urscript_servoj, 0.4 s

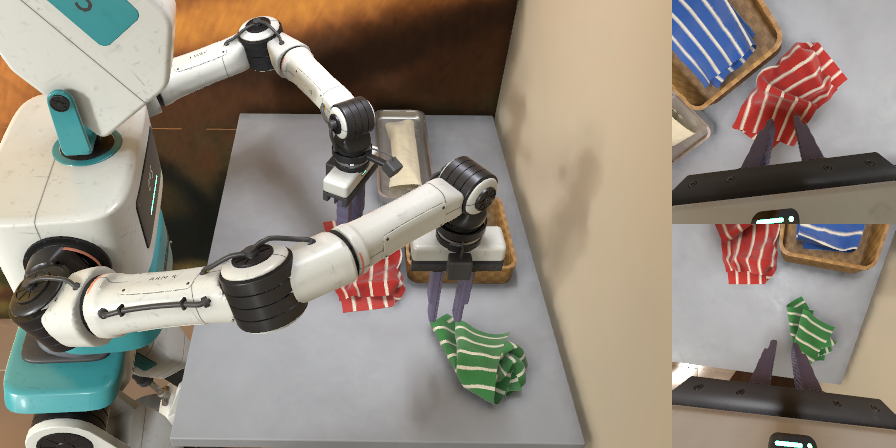R joints 113 20 -112 54 -65 92 -54, 596 -195 132, 0 0 -100, 99 -10 0, 27. L joints 102 22 -96 89 -79 89 32, 480 76 63, 0 0 -100, -56 -83 -1, 36. Torso joints 302. Base. Camera 357 -829 938, 8 72 -68, 99 -10 0
servoj([1.9658, 0.3479, -1.9595, 0.9405, -1.1301, 1.5982, -0.9403]) # right
rq_move(200) # right
servoj([1.7794, 0.3896, -1.6780, 1.5494, -1.3824, 1.5510, 0.5538]) # left
rq_move(184) # left
set_torso([0.302])
set_base([0.000, 0.000, 0.0000])

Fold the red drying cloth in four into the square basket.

servoj([1.9669, 0.3478, -1.9594, 0.9403, -1.1300, 1.5992, -0.9403]) # right
servoj([1.7907, 0.4658, -1.6832, 1.6833, -1.3783, 1.5412, 0.3780]) # left
rq_move(190) # left
set_base([0.000, 0.000, 0.0001])
